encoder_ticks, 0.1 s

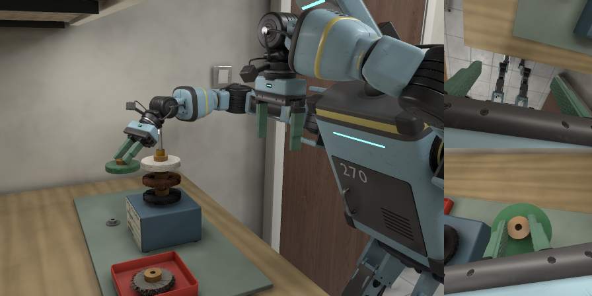R joints 132 70 -106 89 -81 39 -5, 649 -426 186, 72 28 -64, 37 -93 1, 32. L joints 144 19 -84 92 118 -104 78, 432 49 326, 0 0 -100, 0 -100 0, 110. Torso joints 416. Base. Camera 876 700 507, -43 -87 -25, -90 44 1
3552,2842,837,3064,1124,2492,1993,32,3692,2264,1094,3093,3396,869,2934,110,416,0,0,2048

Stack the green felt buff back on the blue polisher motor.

3605,2831,862,3109,1086,2564,2080,23,3690,2264,1093,3094,3395,871,2933,110,417,0,0,2048
